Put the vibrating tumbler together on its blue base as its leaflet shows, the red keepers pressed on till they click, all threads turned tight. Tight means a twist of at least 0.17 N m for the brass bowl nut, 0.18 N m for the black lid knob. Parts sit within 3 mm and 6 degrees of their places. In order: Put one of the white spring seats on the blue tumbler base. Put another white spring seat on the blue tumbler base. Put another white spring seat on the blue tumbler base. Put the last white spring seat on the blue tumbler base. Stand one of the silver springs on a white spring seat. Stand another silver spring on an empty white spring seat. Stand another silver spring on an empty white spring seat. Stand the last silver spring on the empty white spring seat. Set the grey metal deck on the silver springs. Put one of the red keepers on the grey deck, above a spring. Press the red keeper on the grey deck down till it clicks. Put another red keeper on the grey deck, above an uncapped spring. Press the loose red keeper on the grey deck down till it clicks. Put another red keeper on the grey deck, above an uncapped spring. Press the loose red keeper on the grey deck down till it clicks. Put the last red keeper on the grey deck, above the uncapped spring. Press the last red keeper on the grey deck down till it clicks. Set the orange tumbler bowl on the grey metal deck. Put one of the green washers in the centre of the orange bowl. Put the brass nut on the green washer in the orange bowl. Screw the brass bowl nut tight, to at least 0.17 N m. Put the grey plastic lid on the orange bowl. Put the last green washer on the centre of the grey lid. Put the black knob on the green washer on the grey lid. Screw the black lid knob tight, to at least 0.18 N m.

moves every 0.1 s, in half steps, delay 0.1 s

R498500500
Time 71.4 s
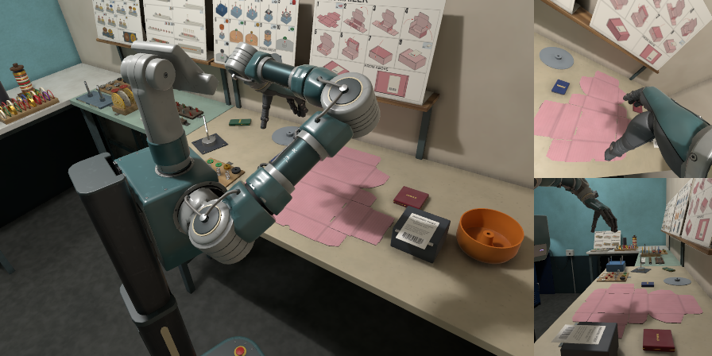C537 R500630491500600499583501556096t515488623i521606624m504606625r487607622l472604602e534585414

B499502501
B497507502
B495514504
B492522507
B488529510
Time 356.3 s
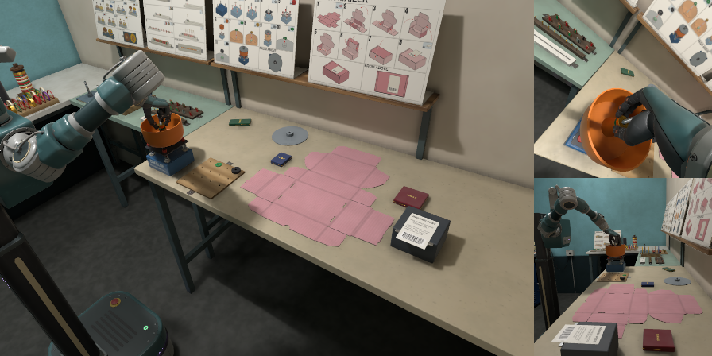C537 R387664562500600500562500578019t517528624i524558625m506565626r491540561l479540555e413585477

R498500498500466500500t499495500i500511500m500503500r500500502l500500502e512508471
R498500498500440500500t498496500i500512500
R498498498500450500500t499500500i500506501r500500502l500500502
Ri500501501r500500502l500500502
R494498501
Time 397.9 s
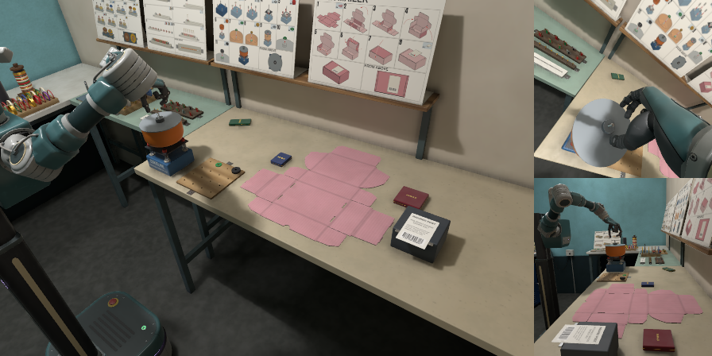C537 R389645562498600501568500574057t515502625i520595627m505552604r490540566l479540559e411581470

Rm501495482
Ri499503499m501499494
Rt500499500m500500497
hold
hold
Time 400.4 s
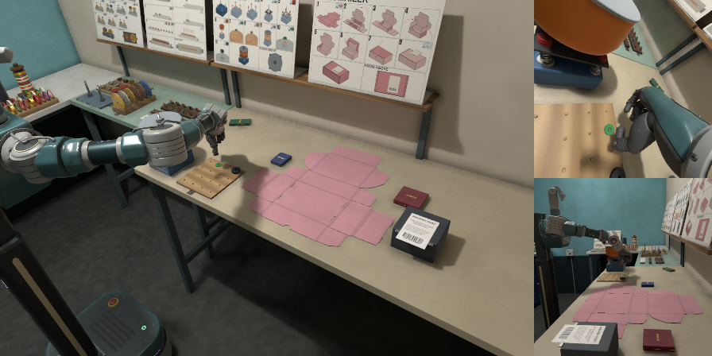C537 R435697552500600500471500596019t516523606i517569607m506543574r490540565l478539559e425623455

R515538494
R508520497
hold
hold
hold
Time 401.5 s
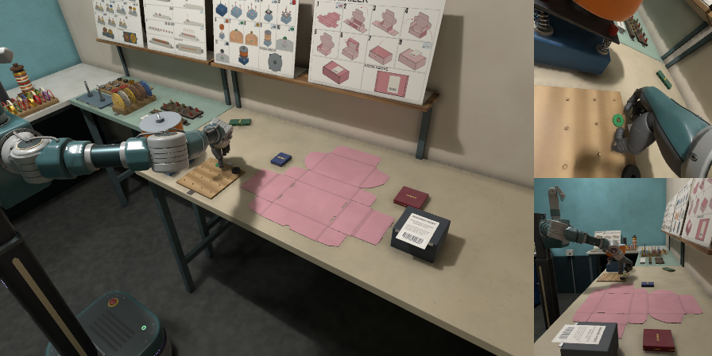C537 R436707551500600500471500596021t516522607i517572608m506544574r490540566l478539559e425629456

R496508499
R496510499
R496512499
R498508500
hold
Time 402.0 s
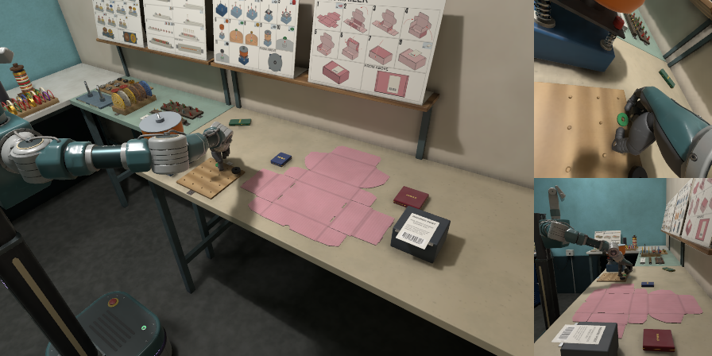C537 R436710551500600500471500596021t516522607i517572607m506544574r490540566l478539559e425630456

hold
Rt501505500i501495500
hold
hold
Ri500495500
Rt500502500
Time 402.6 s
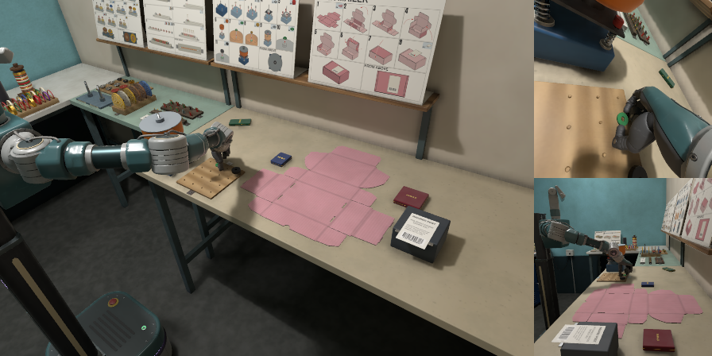C537 R436710551500600500471500596014t517526606i518566607m506544574r490540566l478539559e425630456

Ri500496500
Rt500503500i500496500
Rt500499500i500500501
Rt500502499i500498499m500500499r500500499
Rt501503499i501497499m500500497r500500497l501501498
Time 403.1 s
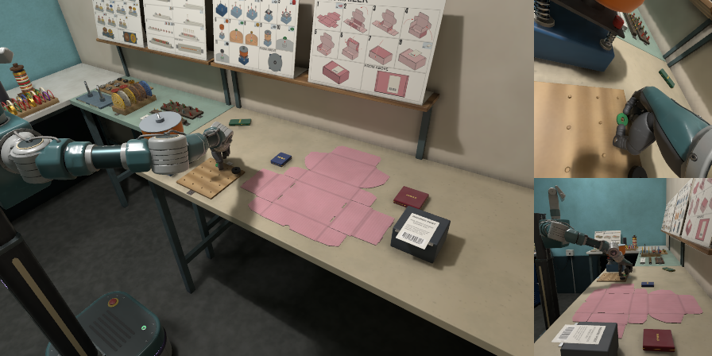C537 R436710551500600500471500596011t517527606i518563607m506543574r490540566l478539559e425630456

R496496499t501504499
R496488499i501496499m500500497r500500497l501500497
R496480499t500504498i500495498m500500497r500500497l500500498
R496474499t500505498i500494498m500500497r500500497l500500498
R490468501t500506497i501493497m500500497r500500497l500501498
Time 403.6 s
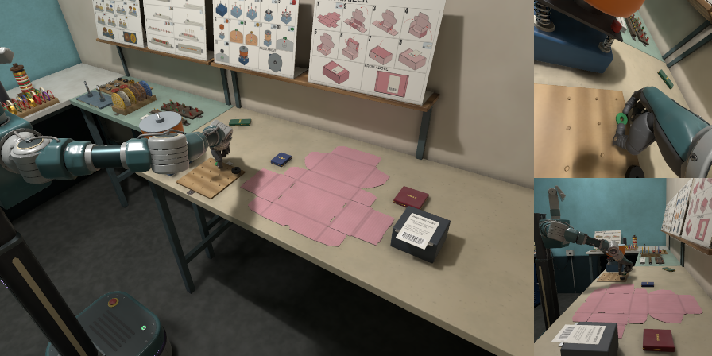C537 R436707551500600500471500596010t518529607i518563608m506544569r490540562l479539556e425629455

R486458502
R479444503t500507497i501492496m500500497r500501498l500501498
R475430506e499462494
R471416506i501491496m500500497r500501498l500501498e499452496
R467406507
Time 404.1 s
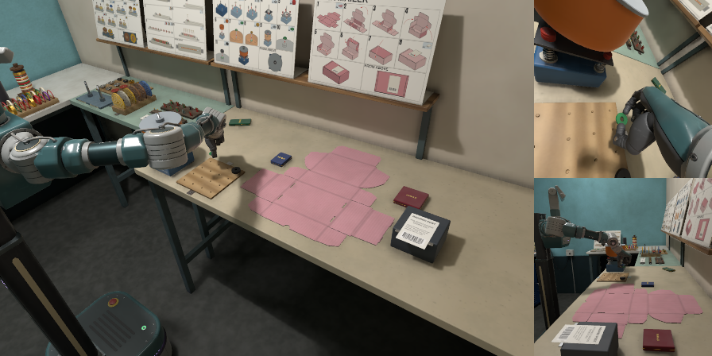C537 R431691553500600500471500596010t518529607i518563608m506544565r490541559l478541553e425620453

R465402507i502491496m500501498r499501498l500501498
R463398507
R456402508
R446410510t500508496r500501499e493458503
R431422516
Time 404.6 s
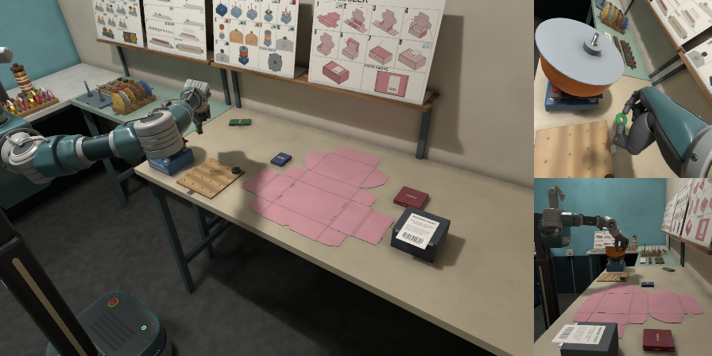C537 R421667555500600500471500596010t517529607i518563608m506545563r490542557l478542551e424610451

R418436520
R408450521
R406456521e490464527
R412462519e488462529
R423466517
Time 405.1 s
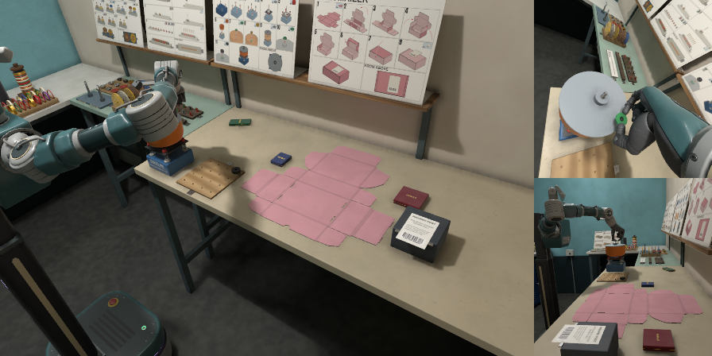C537 R399653560500600500471500596010t517529607i518563608m506545563r490543556l478542551e421600457

R437474513
R452480511
R469486508
hold
R494498499
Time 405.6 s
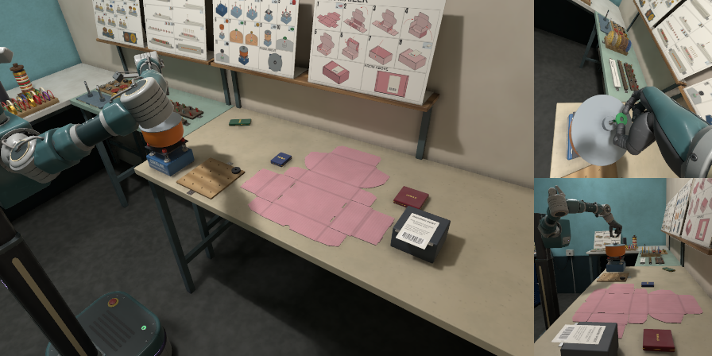C537 R389649563500600500471500596010t517529607i518563608m506545563r490543556l478542551e419596461

hold
hold
hold
R496508499
R496516499
R496520497
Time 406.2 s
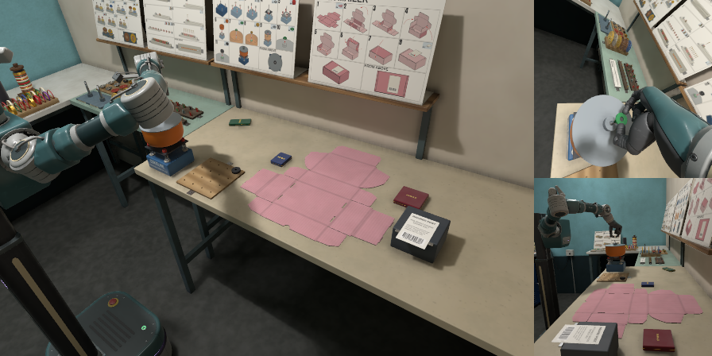C537 R389650563500600500471500596010t517529607i518563608m506545563r490543556l478542551e420596461

R496516497
R496512497
R496510499
R496510499
R496512499
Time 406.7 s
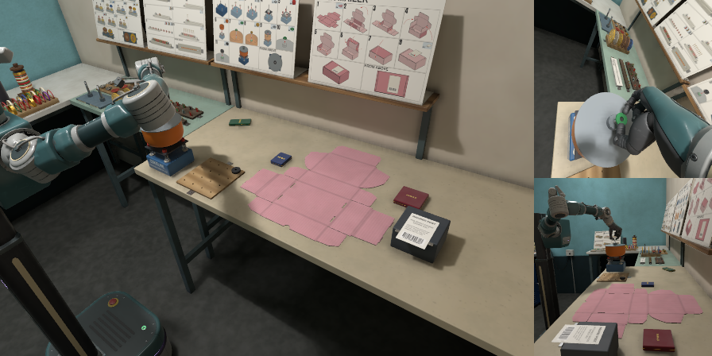C537 R389654562500600500471500596010t517529607i518563608m506545563r490543556l478542551e420598461

R496510499
R498510500e500500502
R498506500
R496504499
R496506499
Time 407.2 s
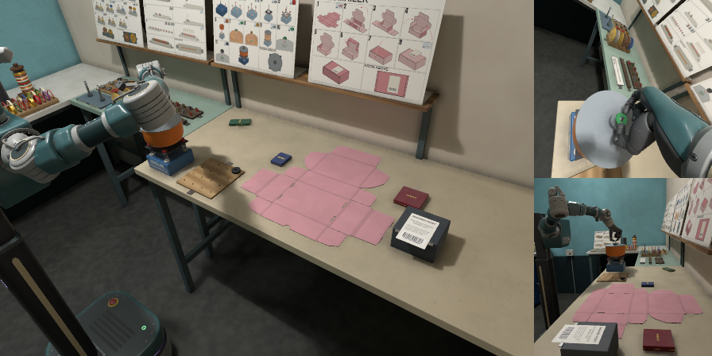C537 R389656562500600500471500596010t517529607i518563608m506545563r490543556l478542551e420598461

R496508499
R498510500
R498510500
R498508500
R496502499
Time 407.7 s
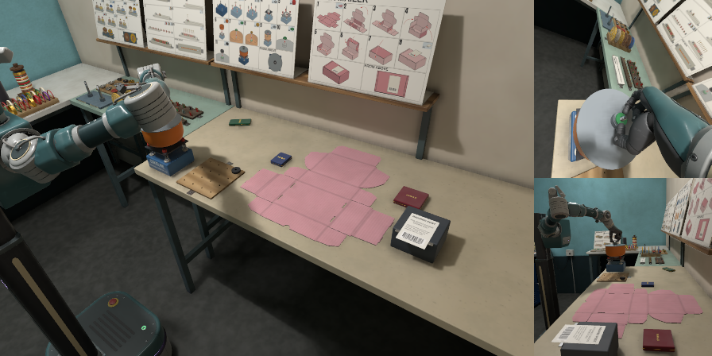C537 R389659562500600500471500596010t517529607i518563608m506545563r490543556l478542551e420599461

hold
hold
Rt501506497i501493497
Rt500502499i500498499
Rt500499500i500501500
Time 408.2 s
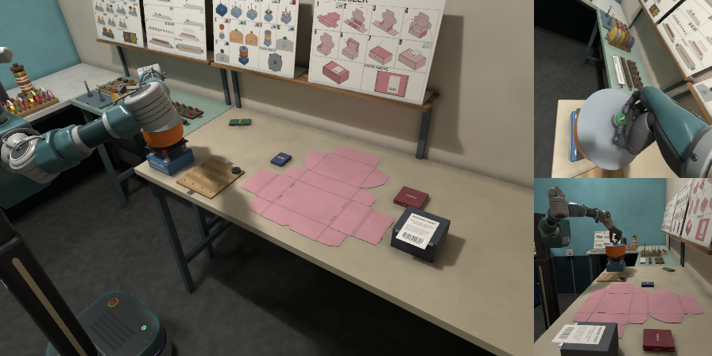C537 R389659562500600500471500596010t518529607i518563608m506545563r490543556l478542551e420599461

Rt500498500
Rt500497500i500502500
R498498500t499494500i499506500m500499504r500498502l500499501
R496490499t499494500i499508500m500499507r500499504l500499503
R496480499m500499507l500499503
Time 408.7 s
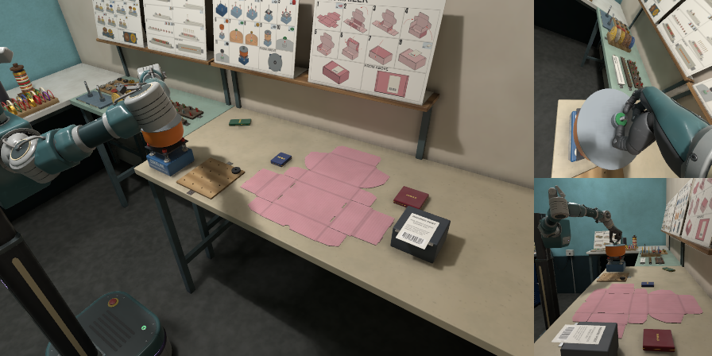C537 R389658562500600500471500596018t517523607i518569608m506544567r490541558l478541552e420599461

R496466499m500500506r500499507l501498506
R498460500m500500504l501499503
R496472499i499500499m500500503l500500503
Rt500501499r500500502l500500502
hold
